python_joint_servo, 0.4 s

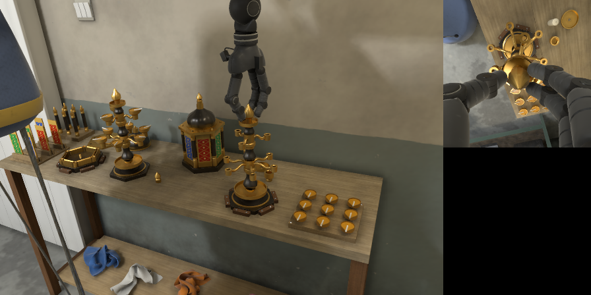R joints 96 42 -112 116 -72 -4 166, 660 -215 296, 0 0 -100, 100 -7 0, 26, tips 0 -25 176, 15 23 177, -15 24 178. Torso joints 915. Camera -69 -799 643, 65 62 -44, 67 -74 -6
arm.servo_j([1.680, 0.736, -1.961, 2.020, -1.254, -0.065, 2.903])
arm.gripper.move(0.026)
arm.move_thumb(0.000, -0.025, 0.176)
arm.move_index(0.015, 0.023, 0.177)
arm.move_middle(-0.015, 0.024, 0.178)
torso.move(0.915)

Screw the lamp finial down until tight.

arm.servo_j([1.716, 0.731, -2.002, 2.029, -1.225, -0.058, 2.387])
arm.gripper.move(0.030)
arm.move_thumb(0.000, -0.026, 0.176)
arm.move_index(0.015, 0.025, 0.177)
arm.move_middle(-0.015, 0.025, 0.178)
torso.move(0.911)
